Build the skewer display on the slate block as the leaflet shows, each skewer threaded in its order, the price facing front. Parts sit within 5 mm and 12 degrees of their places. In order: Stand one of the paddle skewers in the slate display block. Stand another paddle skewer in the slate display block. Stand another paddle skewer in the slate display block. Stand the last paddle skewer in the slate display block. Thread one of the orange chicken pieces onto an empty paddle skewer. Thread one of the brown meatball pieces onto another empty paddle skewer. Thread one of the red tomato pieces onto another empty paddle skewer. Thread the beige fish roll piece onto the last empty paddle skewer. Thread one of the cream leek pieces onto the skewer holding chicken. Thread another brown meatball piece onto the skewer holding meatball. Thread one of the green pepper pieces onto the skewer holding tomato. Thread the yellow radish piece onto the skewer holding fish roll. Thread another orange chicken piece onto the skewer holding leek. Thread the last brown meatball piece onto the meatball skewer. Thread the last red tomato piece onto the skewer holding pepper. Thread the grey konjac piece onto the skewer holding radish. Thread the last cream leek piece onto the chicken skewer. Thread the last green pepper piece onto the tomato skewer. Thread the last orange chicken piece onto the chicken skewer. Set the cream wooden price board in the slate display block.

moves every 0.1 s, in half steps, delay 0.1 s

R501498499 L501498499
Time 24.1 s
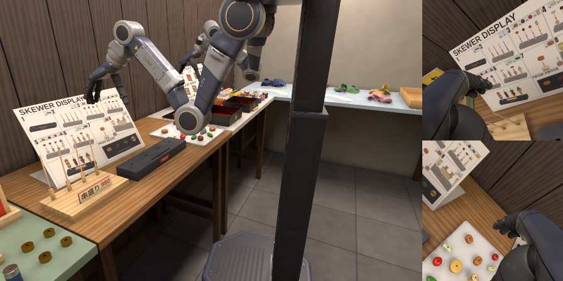C523 R471547550500600500404500527096t515488623i521606624m504606625r487607622l472604602e549541578 L412549460500600500596500473096t515512623i521394624m504394625r487393622l472396602e484556433

B503500505
B510501517
B519502533
R494502497 L494504497 B527504548
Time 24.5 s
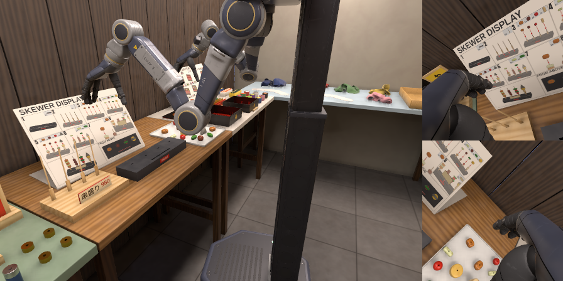C523 R464547547500600500402500522096t515488623i521606624m504606625r487607622l472604602e539541579 L410548454500600500598500478096t515512623i521394624m504394625r487393622l472396602e481555430

B533505559
B537506566
B538506568
B536506565
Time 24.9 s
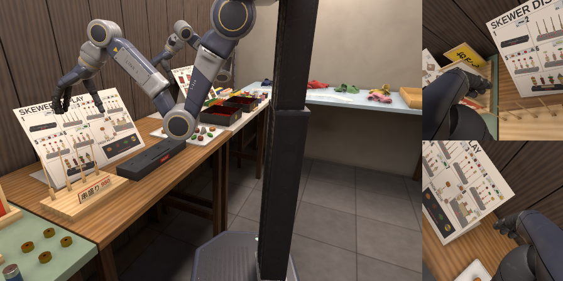C523 R433547530501600500400501503096t515488623i521606624m504606625r487607622l472604602e503541576 L398549429500600500600500497096t515512623i521394624m504394625r487393622l472396602e474555419

B532505558
B526503547
B518502532
B509501516
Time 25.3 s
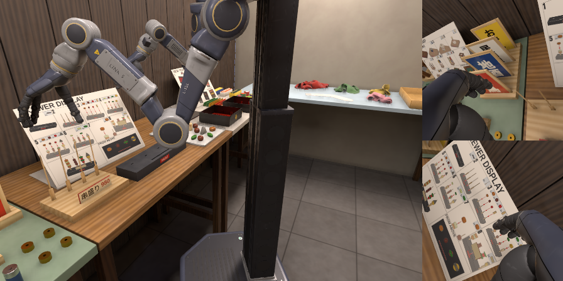C523 R414547513501600500401501488096t515488623i521606624m504606625r487607622l472604602e476541569 L394550408500600500599500512096t515512623i521394624m504394625r487393622l472396602e471556410

hold
hold
hold
hold
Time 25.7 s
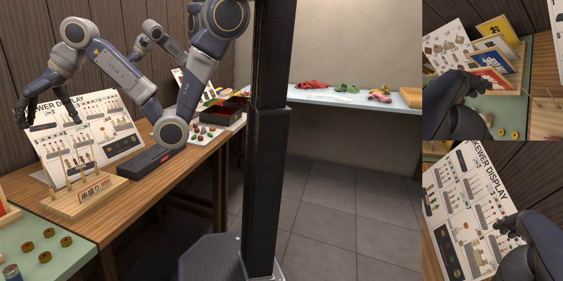C523 R414547513500600500401500488096t515488623i521606624m504606625r487607622l472604602e475541569 L395549407500600500599500512096t515512623i521394624m504394625r487393622l472396602e471556409

hold
hold
hold
hold
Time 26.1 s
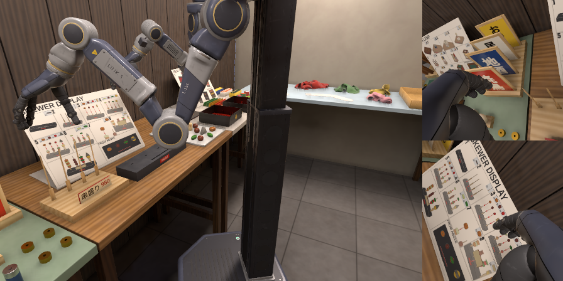C523 R413547512500600500401500487096t515488623i521606624m504606625r487607622l472604602e475541569 L394549407500600500599500512096t515512623i521394624m504394625r487393622l472396602e471556409

hold
hold
Lm500503500
Li498500500m500520498r500513502l500503502
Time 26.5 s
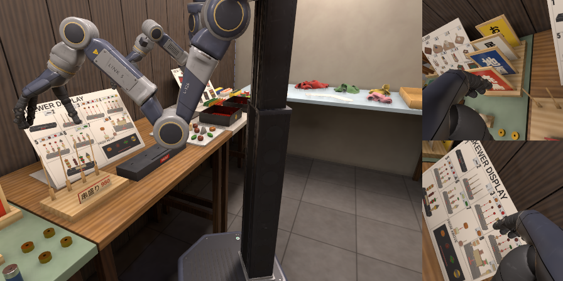C523 R413547512500600500401500488096t515488623i521606624m504606625r487607622l472604602e475541569 L394549407500600500599500512096t515512623i521394624m504394625r487393622l472396602e471556409

Li496500500m500547483r501546492l502524507
Li495500500m502555459r502561468l506556494
Lm502538455r502548450l507560465
Li498500500m502514469r502520459l504536454
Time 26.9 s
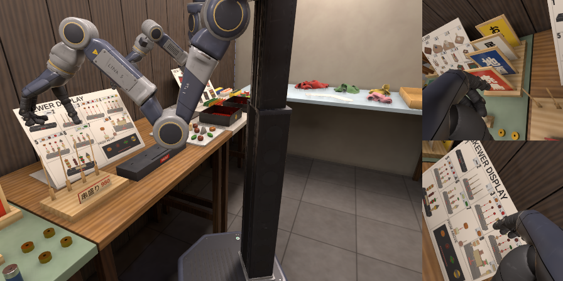C523 R413547512500600500401500488096t515488623i521606624m504606625r487607622l472604602e475541569 L394549407500600500599500512075t515512623i517395624m505450596r488451601l476441604e471556409

Ll501507468
Lm500500496l500499487
Lt500499500i500502500r500499495l501499495
R503500509500502500500 L499506499503502500500t500490501i500510501
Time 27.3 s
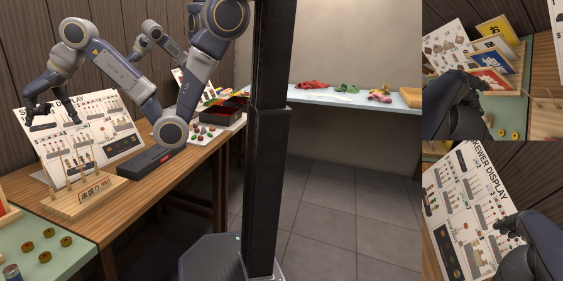C523 R413547512500600500401500488096t515488623i521606624m504606625r487607622l472604602e475541569 L394549407500600500599500512071t515512623i515396624m506456575r490460569l479461561e471556409

R503502523501506501500 L492518497503506500500t500486501i500513501
R504506544501510504500 L482538496507514499500t500485501i500515501
R505508571503516506500 L472558494513520499500t500487500i500514500r500500499
R509510589504522507500e589512497 L465574493516526499500t500487500i500513500
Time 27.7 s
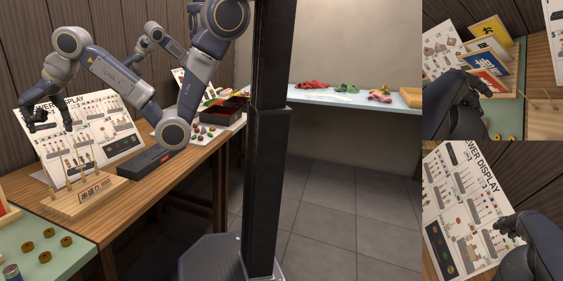C523 R414548522498600501400498495096t515488623i521606624m504606625r487607622l472604602e485543569 L390557407502600506600498503045t515495624i515414625m506456574r490460567l479461560e473556408

R515512598504526507500e596512490 L458582491518528499500t500487500i500512500
R515510578503520506500e575510485 L466566494514522500500t500488500i500512500
R512506544501512504500e543506489 L482538496508512503500t500490500i500512500
R510504524501506501500e523504495 L490520496504508501500t500491500i500505500
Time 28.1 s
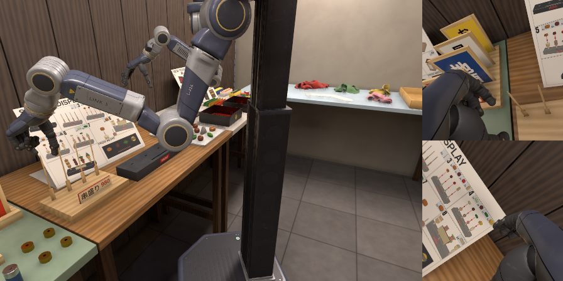C523 R416551539494600503401494510096t515488623i521606624m504606625r487607622l472604602e501545566 L383571406504599515599498487022t515480624i516429625m506456574r490460566l479461560e473556407

R508502520501506501500e518502493 L492518497504508499500t500493500i500504500
R504498521503506503500e513516476 L492518497504506501500t500497500i499503500
R501494521503504506500e490560418 L492518497504506501500i500502500
R508502523501506501500e470586364 L493518499504506499500t501492498i501509498m500500498r500500498l500500498
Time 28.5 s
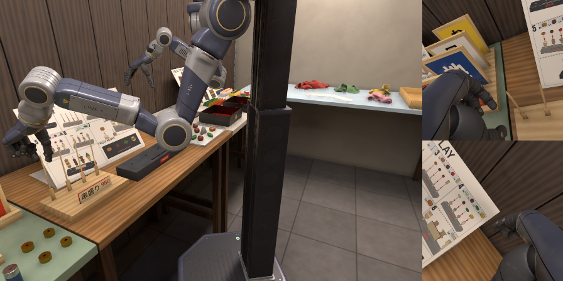C523 R416550544491599505401491513096t515488623i521606624m504606625r487607622l472604602e503552557 L381575406506598518598498481014t515474624i515433625m506456574r490460566l479461560e471555406

R514510520500508500500e477562382 L492518497504506499500t500499500i500502500m501500500r500500499l500500499
R513508519501506499500e492528435 L490518496504506501500t500494499i500506499m500500499r500500499l500500499
R519504537503510503500e491522425 L484532496507512501500t499502501i499496501m500500501r500500501l500500501
R532508561503518506500e483526388 L475554497510520499500
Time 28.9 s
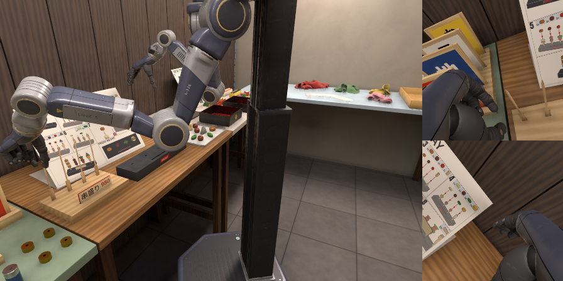C523 R418552548492599506402491518096t515488623i521606624m504606625r487607622l472604602e500560541 L378579405507598521597498476007t516469624i516438625m506457573r490460565l479461559e470555405

R543514575503522506500e477520385 L469568497513522499500
R554516578504524507500 L473572501513518499500i500499500
R564516580504526507500 L484566507508512500500t500501500
R576512577506526506500 L497546511504506501500
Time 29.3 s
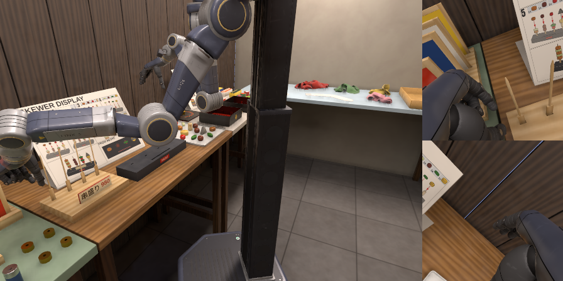C523 R430556566487599510408484536096t515488623i521606624m504606625r487607622l472604602e495564513 L372596406513595528592499461011t515472625i515435625m506456574r490460566l479461560e462549402

R581510572506526506500 L506526511
R586508567506526509500
R588508562504526507500 L503502503
R591504556504526507500
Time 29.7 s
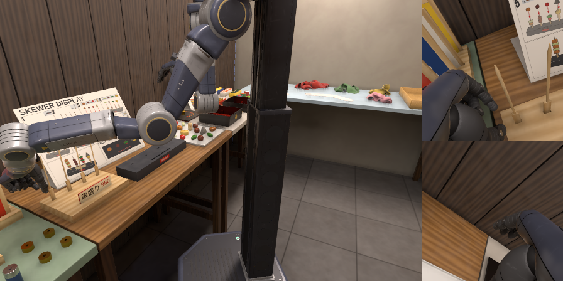C523 R448558581484597516418478553096t515488623i521606624m504606625r487607622l472604602e492563506 L372600407512595529592500461012t515472625i515435625m506456574r490460566l479461560e462550402

R594502553504528507500
R596500552504528507500e501502507
R596500552504526507500e504502518
R596500552504526507500e500502525
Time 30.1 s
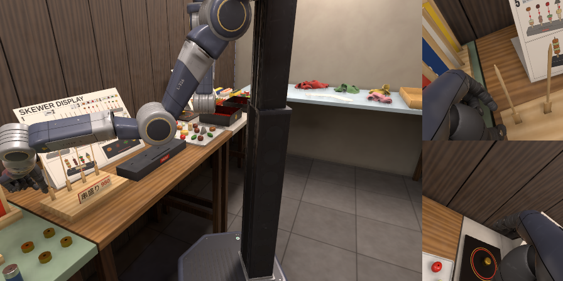C523 R468558593482596522431472567096t515488623i521606624m504606625r487607622l472604602e491563507 L372600407512595529592500461012t515472625i515435625m506456574r490460566l479461560e462550402

R596500552504528507500e495502530
R589500548503526506500
R576500540503522506500
R553500529501516504500
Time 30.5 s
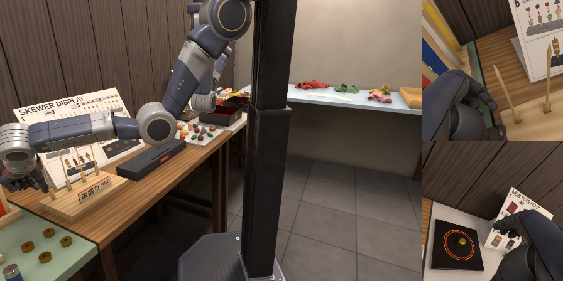C523 R487558603481594528446467578096t515488623i521606624m504606625r487607622l472604602e490564515 L372600408512595529592500461012t515472625i515435625m506456574r490460566l479461560e462550402

R532500516501508501500
R515500507
hold
R503500500500502500500
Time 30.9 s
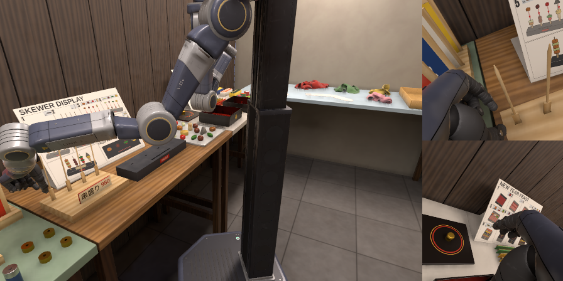C523 R491558606481594529449466579096t515488623i521606624m504606625r487607622l472604602e490564517 L372600408512595529592500461012t515472625i515435625m506456574r490460566l479461560e462550402

R501500499
hold
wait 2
R503498500 L504498499
R504498499
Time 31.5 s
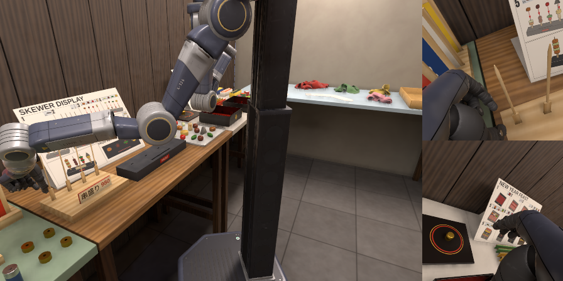C523 R491558606482594529450466580096t515488623i521606624m504606625r487607622l472604602e490564517 L372600408512595529592500461012t515472625i515435625m506456574r490460566l479461560e462550402

hold
R503500500
hold
hold
L504502504
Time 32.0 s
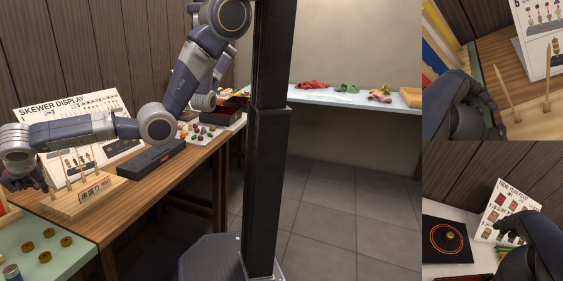C523 R491558606482594529450466580096t515488623i521606624m504606625r487607622l472604602e490564517 L373600407512595529592500461012t515472625i515435625m506456574r490460566l479461560e463550402

L510510510
L514518517
L515520521t500498500i500501500
L513520521t500494500i500504500
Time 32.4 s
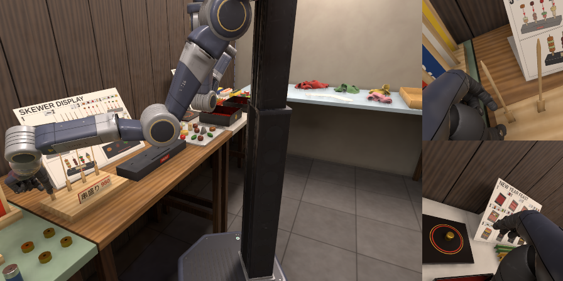C523 R491558606482594529450466580096t515488623i521606624m504606625r487607622l472604602e490564517 L375603411512595529592500461011t515472625i515435625m506456574r490460566l479461560e465552404

L508516517i500504500
L507510510t500495500i500505500
Lt500495500i500505500
Lt500495500i500505500
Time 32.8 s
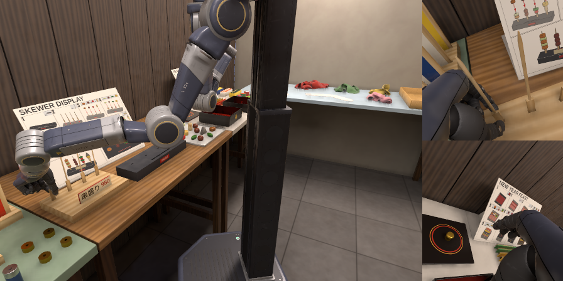C523 R491558606482594529450466580096t515488623i521606624m504606625r487607622l472604602e490564517 L376606413512595529592500461002t515465625i516441626m506456574r490460566l479461560e467553405

Lt500495500i501505500
Lt500495500i501505500
Lt500495500i501505500
Lt500497499i500503499
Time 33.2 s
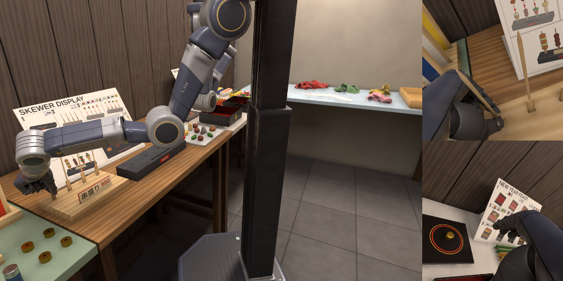C523 R491558606482594529450466580096t515488623i521606624m504606625r487607622l472604602e490564517 L376606413512595529592500461000t515461625i516445626m506456574r490460566l479461560e467553405

Lt501493497i501507497m500500498r500500498l500500498
Lt501489495i502511495m500500497r500500497
Lm500500497r500500497l501500497
Lt501488496i502512496m500500497r500500497
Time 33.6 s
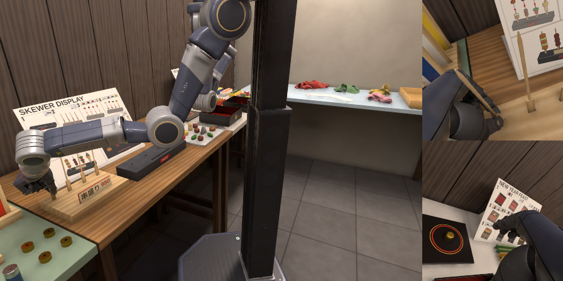C523 R491558606482594529450466580096t515488623i521606624m504606625r487607622l472604602e490564517 L376606413512595529592500461000t515460624i517446625m506456571r490460563l479461557e467553405

Lm500500497r500500497l501499498
Lm500500497r500500497l501499498
L503490500t501489496m500500497r500500497l500500498
L503478500m500500497l500500498
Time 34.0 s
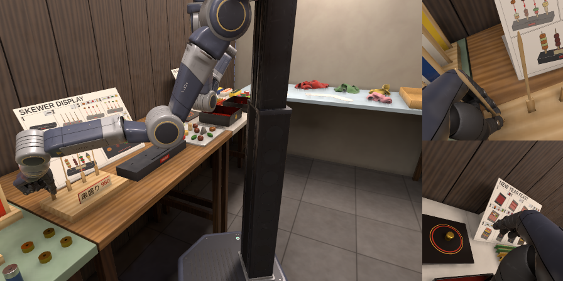C523 R491558606482594529450466580096t515488623i521606624m504606625r487607622l472604602e490564517 L376605413512595529592500461000t515460624i517446626m506456568r490460561l479460555e467553405

L503464500m500500497r500499497l500500498
L504450499
L518440502m500499497l500499498
L542434506
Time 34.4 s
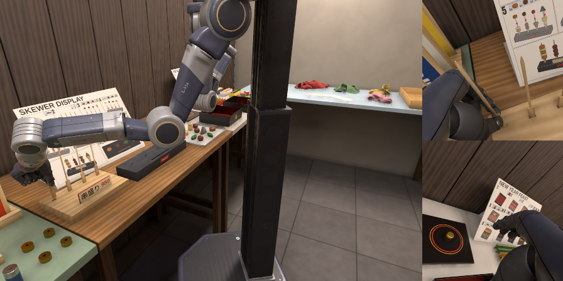C523 R491558606482594529450466580096t515488623i521606624m504606625r487607622l472604602e490564517 L377595413512595529592500461000t515460624i517446626m506456564r490459557l479460552e468554405

L571446518t502489496r499499499
L590464526
L596480543500502497500
L590488560r500498499l500499499
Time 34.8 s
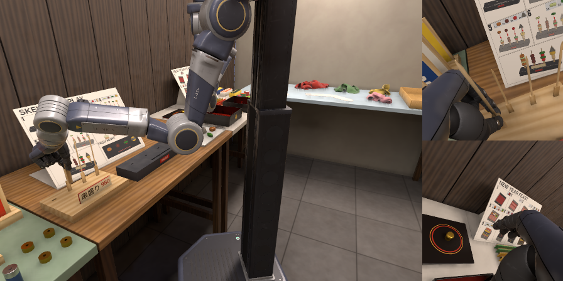C523 R491558606482594529450466580096t515488623i521606624m504606625r487607622l472604602e490564517 L395586419512595528592500461000t515460624i517446626m506455563r490459557l478459551e483560409

L577494576
L563496587
L554494592
L550494594
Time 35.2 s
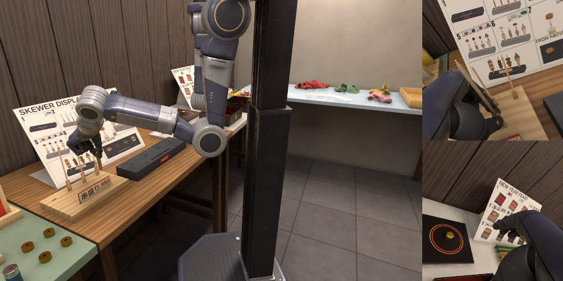C523 R491558606482594529450466580096t515488623i521606624m504606625r487607622l472604602e490564517 L409585437513595528592499461000t515460624i517446626m506455563r490457556l478458550e497564413

L550496597
L550496597501500499500
L549496595
L549496595
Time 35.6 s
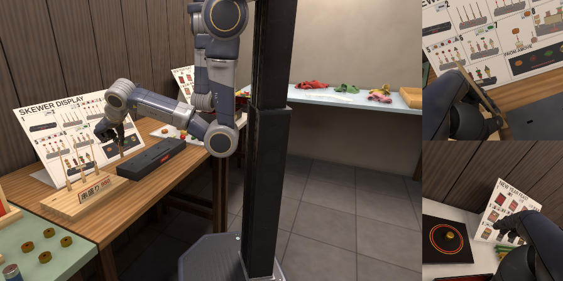C523 R491558606482594529450466580096t515488623i521606624m504606625r487607622l472604602e490564517 L420584458513595528592499461000t515460624i517446626m506455563r490457556l478458550e505564413

L549496595
L547498597
L547498597
L547498597
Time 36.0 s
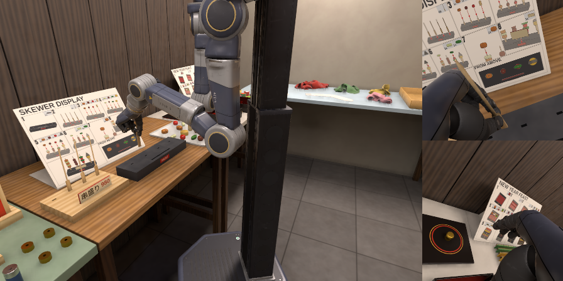C523 R491558606482594529450466580096t515488623i521606624m504606625r487607622l472604602e490564517 L429584477514595528592499461000t515460624i517446626m506455563r490457556l478458550e506564412

L547498597
L549498595
L547504594501500499500
L544512594
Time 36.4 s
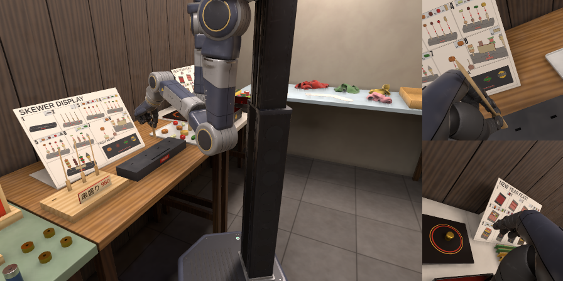C523 R491558606482594529450466580096t515488623i521606624m504606625r487607622l472604602e490564517 L439583499514595528592499460000t515460624i517446626m506455563r490457556l478458550e500564413

L540524584
L535534570500500500500
L525536548
L515528527
